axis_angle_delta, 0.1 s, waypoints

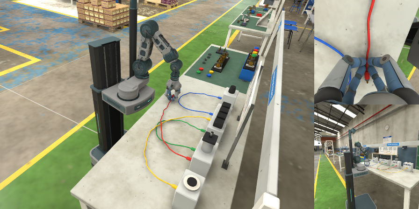R 275 235 18, 1 0 -100, -91 41 -1, 13, tips 0 -15 158, 16 0 157, 0 17 157, -17 0 157. Base. Camera 919 -820 866, -47 65 -60, 77 64 8

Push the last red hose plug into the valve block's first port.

position: -0.2 0.0 -0.5; rotation: 0.17 0.98 0.08 0.4; gripper: 0.0; thumb: 0.0 0.5 0.0; index: -0.4 0.0 0.0; middle: 0.0 -0.4 0.0; ring: 0.5 0.0 0.0
base: 0.0 0.0 0.0
